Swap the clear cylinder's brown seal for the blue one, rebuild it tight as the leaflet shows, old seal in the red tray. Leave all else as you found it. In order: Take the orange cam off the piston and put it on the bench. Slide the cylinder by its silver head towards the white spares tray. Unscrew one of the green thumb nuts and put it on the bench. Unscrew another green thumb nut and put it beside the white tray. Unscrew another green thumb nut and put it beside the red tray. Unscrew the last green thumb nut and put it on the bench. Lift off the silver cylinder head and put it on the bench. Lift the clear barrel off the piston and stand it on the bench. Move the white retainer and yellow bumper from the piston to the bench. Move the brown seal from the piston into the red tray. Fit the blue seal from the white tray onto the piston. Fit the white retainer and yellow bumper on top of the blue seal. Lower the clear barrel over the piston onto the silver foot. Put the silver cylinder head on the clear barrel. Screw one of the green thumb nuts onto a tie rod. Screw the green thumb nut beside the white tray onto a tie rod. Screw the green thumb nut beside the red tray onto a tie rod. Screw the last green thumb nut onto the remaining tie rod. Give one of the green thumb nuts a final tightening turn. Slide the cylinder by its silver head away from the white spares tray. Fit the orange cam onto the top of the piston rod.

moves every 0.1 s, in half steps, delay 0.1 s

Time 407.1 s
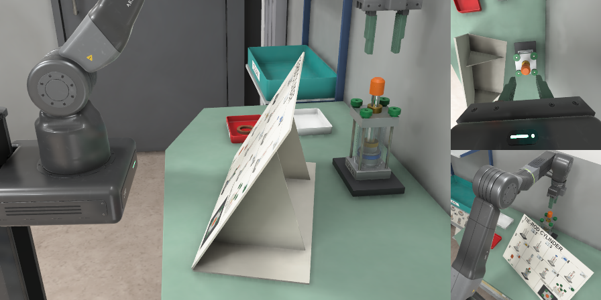C526 R576564484500600500600500509042e484492492

hold
hold
hold
hold
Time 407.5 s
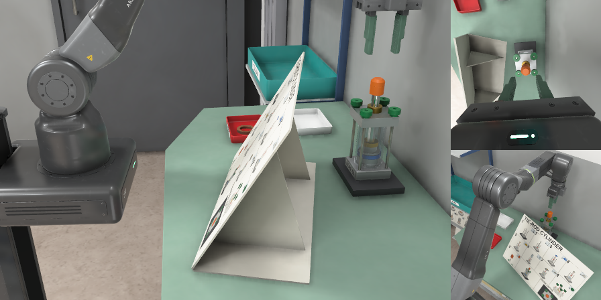C526 R576564484500600500600500509042e484492492

hold
hold
hold
hold
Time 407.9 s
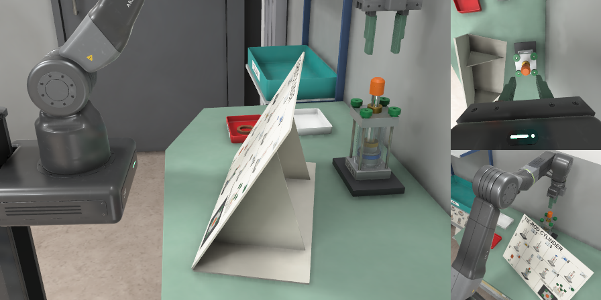C526 R576564484500600500600500509042e484492492

done
